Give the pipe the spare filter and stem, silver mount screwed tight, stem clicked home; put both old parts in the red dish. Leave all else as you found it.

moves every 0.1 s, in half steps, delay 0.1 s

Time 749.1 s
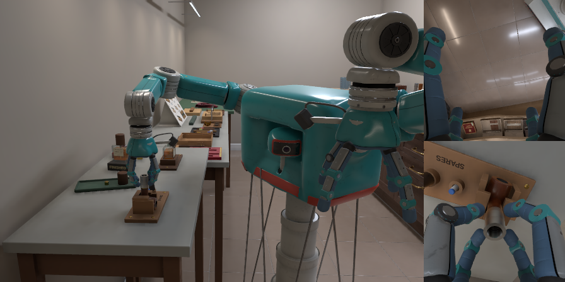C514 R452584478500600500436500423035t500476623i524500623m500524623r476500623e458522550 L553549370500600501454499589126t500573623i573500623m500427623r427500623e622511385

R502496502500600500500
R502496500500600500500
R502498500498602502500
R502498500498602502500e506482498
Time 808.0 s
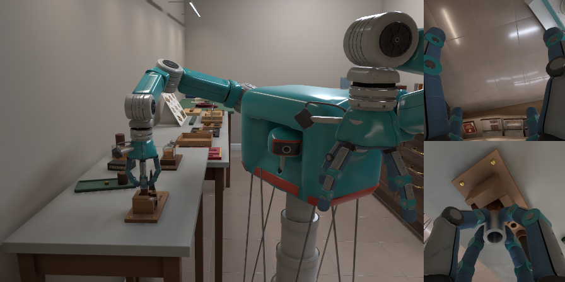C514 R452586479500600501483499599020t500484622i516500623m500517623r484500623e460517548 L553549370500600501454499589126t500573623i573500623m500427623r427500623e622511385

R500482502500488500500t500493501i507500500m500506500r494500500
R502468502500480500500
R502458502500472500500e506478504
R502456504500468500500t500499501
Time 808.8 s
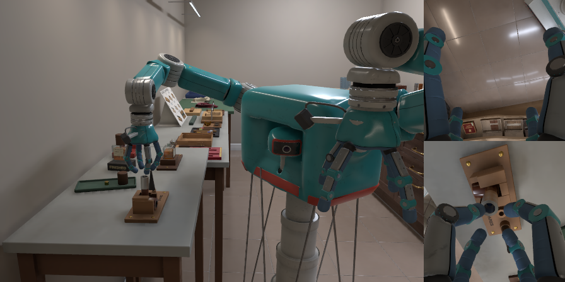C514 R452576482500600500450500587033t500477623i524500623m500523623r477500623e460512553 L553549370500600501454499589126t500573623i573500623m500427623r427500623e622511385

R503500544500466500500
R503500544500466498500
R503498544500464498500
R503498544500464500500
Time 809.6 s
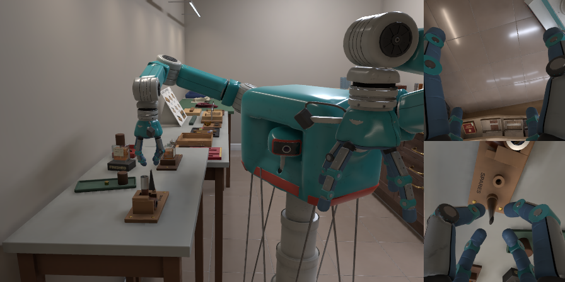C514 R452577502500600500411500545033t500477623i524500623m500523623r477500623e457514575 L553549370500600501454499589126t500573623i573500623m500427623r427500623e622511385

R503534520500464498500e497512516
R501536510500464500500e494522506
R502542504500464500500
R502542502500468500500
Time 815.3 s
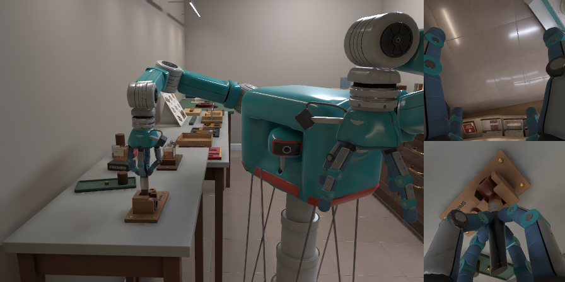C514 R453578479499600499400499504011t500489622i515500622m500514621r488500621e459518551 L553549370500600501454499589126t500573623i573500623m500427623r427500623e622512385

R502492502
R502490502
Rt500530475i458500459m500460462r538500462
Rt500525481i463500469m500465471r534500471
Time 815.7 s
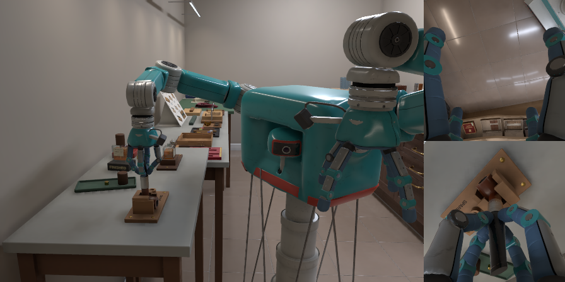C514 R453578479500600500400500504011t500489622i515500622m500514622r488500621e459518551 L553549370500600501454499589126t500573623i573500623m500427623r427500623e622512385

hold
Rr534500471
Rt500520487i470500479m500471480r528500480
R502502502t500507496i488500495m500489495r511500495
R502508502500498500500t500499500i501500500m500501500r499500500
R500506502t500498500i502500500m500502500r498500500
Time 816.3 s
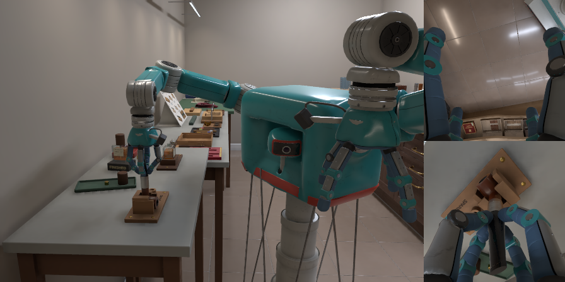C514 R453578479500600500400500504013t500488622i516500623m500515622r487500622e459518551 L553549370500600501454499589126t500573623i573500623m500427623r427500623e622512385

R500504502500502500500t500497499i503500499m500503499r497500499
R500504502500500500500t500497499i503500499m500503499r497500499
R502500500t500486500i512500499m500513500r487500500
R502484500t500478501i520500500m500521501r479500501e504488498
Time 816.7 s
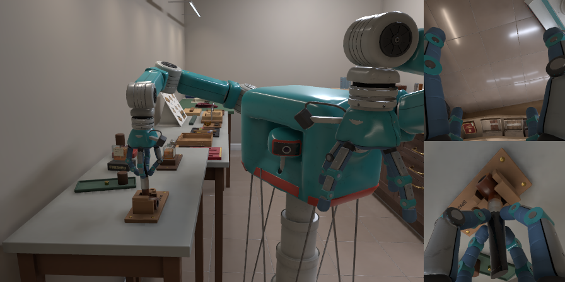C514 R452579479499600500400500503019t500485622i519500623m500517622r485500622e459518551 L553549370500600501454499589126t500573623i573500623m500427623r427500623e622512385

R502466500500502500500m500518501r480500501
R502442502i511500501
R502422502500502500500
R506408506
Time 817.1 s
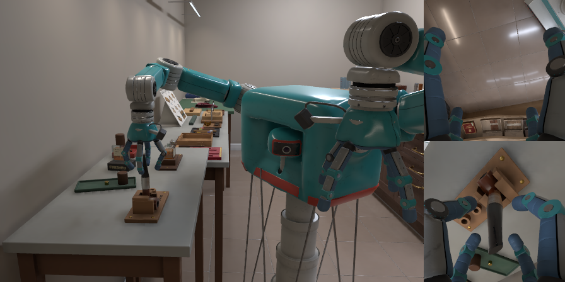C514 R453570479500600500400500504060t500463623i537500623m500536623r464500623e461513552 L553549370500600501454499589126t500573623i573500623m500427623r427500623e622512385

R515406515t500499500
R535430539e509456539
R552460560e502464560
R548480558e500476556
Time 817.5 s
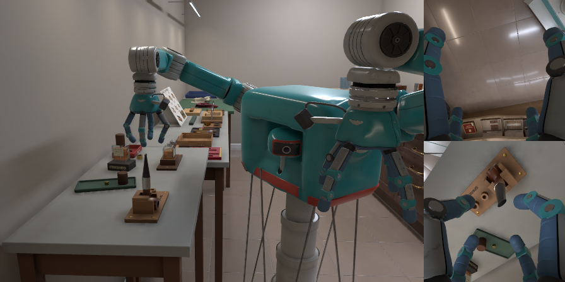C514 R458554485499600500400499504062t500462623i537500623m500537623r463500623e463504560 L553549369500600501454499589126t500573623i573500623m500427623r427500623e622511385

R535488541
R519494519
hold
hold
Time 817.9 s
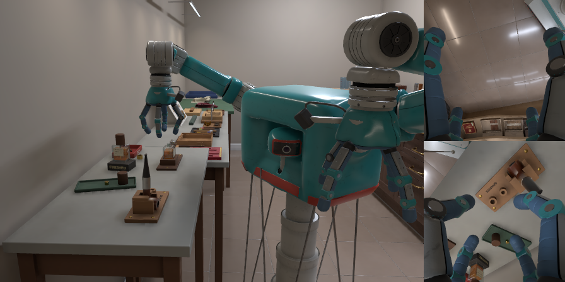C514 R464552493499600500400499504062t500462623i537500623m500537623r463500623e463502565 L553549370500600501454499589126t500573623i573500623m500427623r427500623e622511385

hold
hold
hold
hold
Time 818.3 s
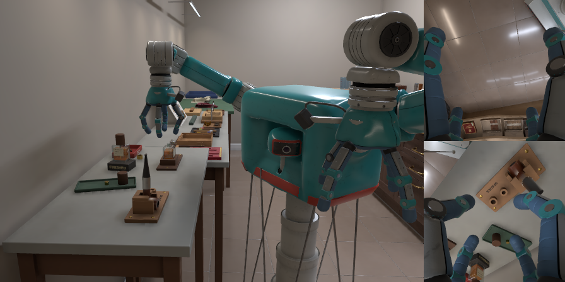C514 R464552493500600500400500504062t500462623i537500623m500537623r463500623e463502565 L553549370500600501454499589126t500573623i573500623m500427623r427500623e622511385

hold
hold
hold
hold
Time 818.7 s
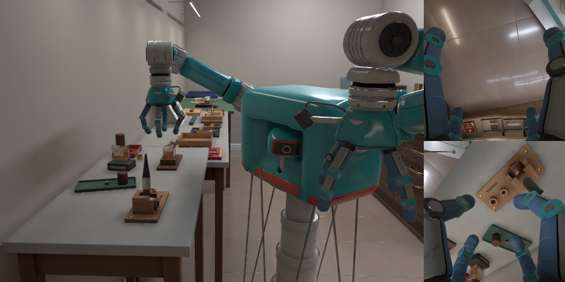C514 R464552493500600500400500504062t500462623i537500623m500537623r463500623e463502565 L553549370500600501454499589126t500573623i573500623m500427623r427500623e622511385

done
